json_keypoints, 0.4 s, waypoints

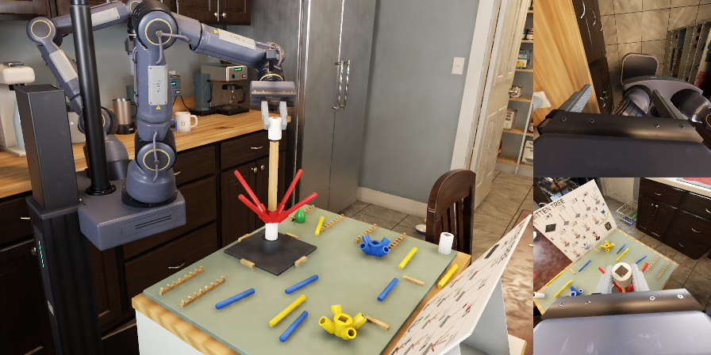R 219 -514 360, -46 -64 -61, -81 58 1, 31. L 250 251 407, 0 0 -100, 0 -100 0, 110. Base. Camera -473 -1258 580, 63 70 -33, 75 -66 2
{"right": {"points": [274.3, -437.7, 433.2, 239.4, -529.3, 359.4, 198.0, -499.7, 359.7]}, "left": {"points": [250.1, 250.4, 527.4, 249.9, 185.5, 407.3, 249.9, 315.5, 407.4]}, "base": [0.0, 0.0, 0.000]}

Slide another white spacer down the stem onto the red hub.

{"right": {"points": [272.1, -438.4, 423.1, 225.0, -521.8, 350.2, 208.7, -510.3, 350.3]}, "left": {"points": [250.7, 250.5, 527.2, 250.6, 185.6, 407.2, 250.6, 315.6, 407.3]}}
